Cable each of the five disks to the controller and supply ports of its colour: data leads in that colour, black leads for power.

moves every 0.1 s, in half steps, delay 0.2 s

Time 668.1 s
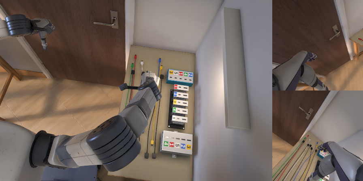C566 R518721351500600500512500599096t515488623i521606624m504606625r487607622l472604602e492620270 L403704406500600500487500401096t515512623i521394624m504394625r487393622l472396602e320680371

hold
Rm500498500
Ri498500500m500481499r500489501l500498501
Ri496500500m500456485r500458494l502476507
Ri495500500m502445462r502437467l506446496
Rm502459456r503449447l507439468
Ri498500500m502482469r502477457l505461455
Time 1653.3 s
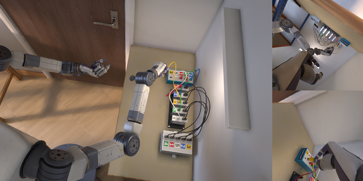C566 R549763393560580502516485598000t515542624i517553625m507545565r490543558l478541553e499739289 L466749401579477557441496580010t515471624i515436625m506456574r490460566l479460559e347710378

R507500484500502500500 B500498506
R505500490498502501500 B500500504
hold
hold
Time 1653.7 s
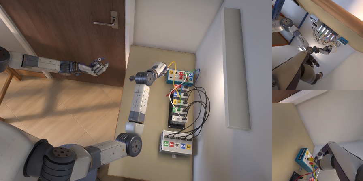C566 R549764393560580502516485598000t515542624i517553625m507545565r490543558l478541553e501740289 L465749403577477559439496579010t515471624i515436625m506456574r490460566l479460559e346710377

hold
hold
R516504509497500499500
R534508521497500497500
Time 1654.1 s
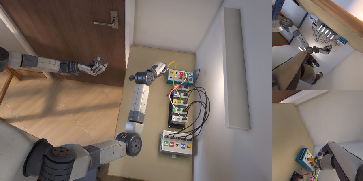C566 R548763393560580502516486598000t515542624i517553625m507545565r490543558l478541553e501740289 L464749403577477559439496579010t515471624i515436625m506456574r490460566l479460559e346710377

R554514535494500496500
R565522539493500494500t501506498i501495498
R559536531494500496500t501508498i501494498m500500499r500500499l500501499
R546548519497500497500t501509497i501492497
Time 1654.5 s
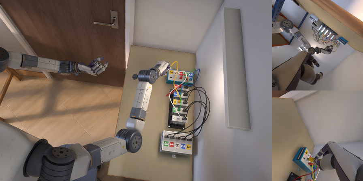C566 R556765398562579499516489598000t515542624i517553625m507545565r490543558l478541553e501735297 L464749403577477559438496579010t515471624i515436625m506456574r490460566l479460559e346710377

R524550508t501511496i502491496m500500498
R510538503t501512496i502489496r500501499
R502522499t501510496i502491496l500500499
R500508500t500506498i500495498
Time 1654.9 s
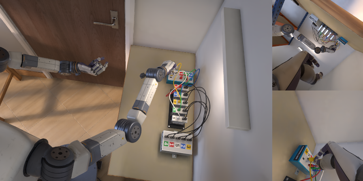C566 R564774401563578497516491598000t515543624i517553625m507545564r490543557l478542552e499732304 L464749403577477559438496579010t515471624i515436625m506456574r490460566l479460559e346710377

Rt500505498m500500501l501500500
Rr500499501
Rl501500501
Rm500500501
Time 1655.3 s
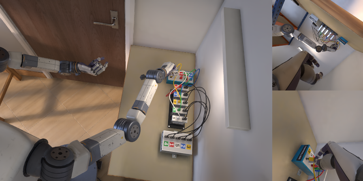C566 R564776401563577497516491598000t515543624i516553625m507545564r490543557l478542551e498732304 L464749403577477559439496579010t515471624i515436625m506456574r490460566l479460559e346710377

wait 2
R498502501499500498500l500499501
R496504500500500494500
R496506500
R498506501
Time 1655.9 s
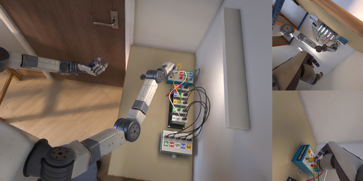C566 R564776401565576497516491598000t515543624i516553625m507545565r490542558l478541553e498733304 L464749403577477559439496579010t515471624i515436625m506456574r490460566l479460559e346710377

R500506500
hold
R502504499
R502504499
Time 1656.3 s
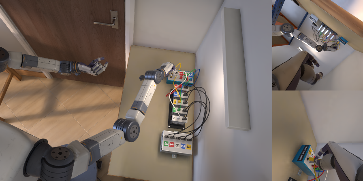C566 R564778401565576497515490598000t515543624i516553625m507545565r490542558l478541553e498733303 L464749403577477559439496579010t515471624i515436625m506456574r490460566l479460559e346710377

R500506500
R500508500
hold
Rt501506498i501494498
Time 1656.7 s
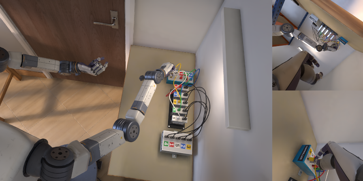C566 R564778401565576497515490598000t515543624i516553625m507545565r490542558l478541553e497733304 L464749403577477559439496579010t515471624i515436625m506456574r490460566l479460559e346710377

Rt501508497i501492497m500500499l500501499
Rt501509497i502491497r499501499
Rt501511496i502489496
Rt501512496i502488496m500500499l500500499
Rt502513495i502487495r500500499
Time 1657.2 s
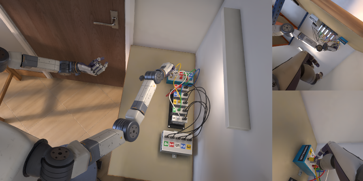C566 R564778401565576497515490598000t515543624i517553625m507545564r490543557l478542552e497733304 L464749403577477559439496579010t515471624i515436625m506456574r490460566l479460559e346710377

hold
Rt502513495
R501508497t502515494i503485494
R500516496t502516494
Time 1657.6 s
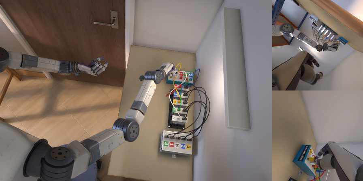C566 R564778401565576497515490598000t515543624i517553625m507545563r490543556l478541551e497733304 L464749403577477559439496579010t515471624i515436625m506456574r490460566l479460559e346710377

R500522496i502484493
R500528496
R502532495
R502534495t503515494
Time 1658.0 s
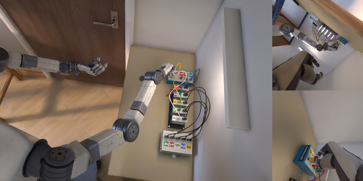C566 R564779401566575498515489598000t514544624i516553625m507545563r490543556l478541551e497734304 L464749403577477559438496579010t515471624i515436625m506456574r490460566l479460559e346710377

R502532495
R502532493
hold
hold
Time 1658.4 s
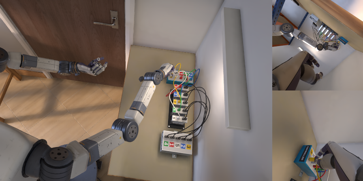C566 R564780401566575498515489598000t513545623i516554625m507545563r490543556l478541551e497734304 L464749403577477559438496579010t515471624i515436625m506456574r490460566l479460559e346710377

hold
hold
R503508497498500501500
R502496499500500500500
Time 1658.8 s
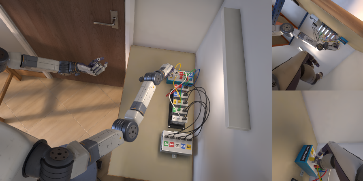C566 R564780401566575499515489598000t513545623i516554625m507545563r490543556l478541551e497734304 L464749403577477559439496579010t515471624i515436625m506456574r490460566l479460559e346710377

hold
R502500499i503484493
Rt503508497i502490496m500500502r500499502l501500501
R502502499t502495500i500502499m500500504r500498506l501499503
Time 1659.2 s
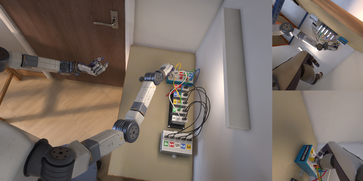C566 R564780401566575499515489598000t514544624i517553625m507545563r490543556l478541551e497735303 L464749403577477559439496579010t515471624i515436625m506456574r490460566l479460559e346710377

Rt501486501i498510500m500499509l501498507
R500502500t501484501i498512501m499499509r500499507
Rt501486500i498512500r500499505
Rt500495500i499505500l500500502
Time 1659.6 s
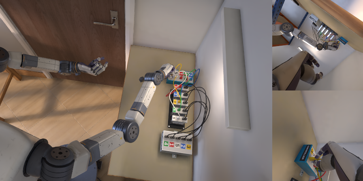C566 R564780401566575498515489598004t515533625i516561625m507543572r490541563l479539557e497734303 L464749403577477559439496579010t515471624i515436625m506456574r490460566l479460559e346710377

Ri500501500m500500501
R496498501t500502500l500500501 L498500501t500507500i500493500
R482494503i500499500 L490500502t500519500i500481500
R465488503 L479500502t500520500i500480500
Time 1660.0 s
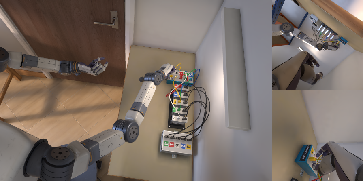C566 R564780401566575498515489598011t515528624i515566625m506543574r490540566l478539559e497734303 L464749403577477559439496579012t515472624i515434625m506456574r490460566l479460559e346710377

R439480504 L465500503
R422474504t500493500i500506500 L453500505i500495500
R407468504t500481500i500518500 L445500507
R399466501t500480500i500519500 L439500509
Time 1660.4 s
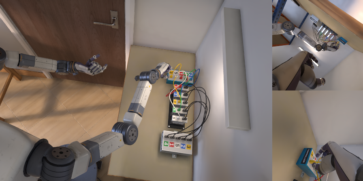C566 R553776402566575499515489598012t515528624i515566625m506543574r490540566l478539559e495739300 L458749404577477559438496579041t515491624i515415625m506456574r490460566l479460559e340709378

R395468496 L439500509
R398474490 L441500508
R403480488 L445500507
R416486488 L451500506
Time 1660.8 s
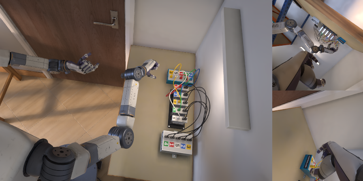C566 R532770401566575499515488598041t515509624i515585625m506543574r490540566l478539559e490745297 L446749406577477559438496579042t515492624i515415625m506456574r490460566l479460559e330707379

R434490491 L463500504
R453496495e490508497 L474500504
R475498497 L486500503
hold
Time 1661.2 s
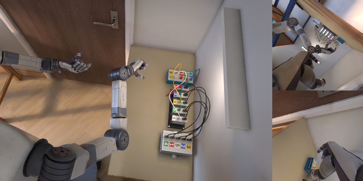C566 R518767399566575499515488598041t515508624i515585625m506543574r490540566l478539559e486749295 L437749407577477559439496579042t515492624i515415625m506456574r490460566l479460559e324705378

hold
hold
L500500500
hold
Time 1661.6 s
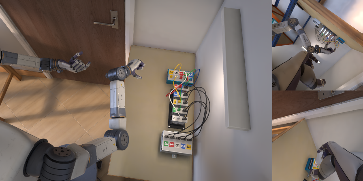C566 R517768399566575499515489598041t515508624i515585625m506543574r490540566l478539559e486749295 L437749407577477559439496579042t515492624i515415625m506456574r490460566l479460559e323705378

hold
hold
hold
hold
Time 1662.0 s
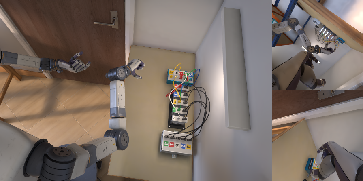C566 R517768399566575498515489598041t515508624i515585625m506543574r490540566l478539559e486749295 L437749407577477559438496579042t515492624i515415625m506456574r490460566l479460559e323705378

hold
hold
hold
hold
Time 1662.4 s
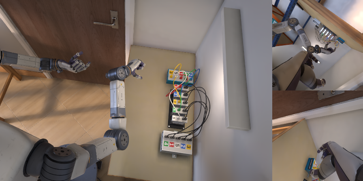C566 R517768399566575498515489598041t515508624i515585625m506543574r490540566l478539559e486749295 L437749407577477559438496579042t515492624i515415625m506456574r490460566l479460559e323705378

done
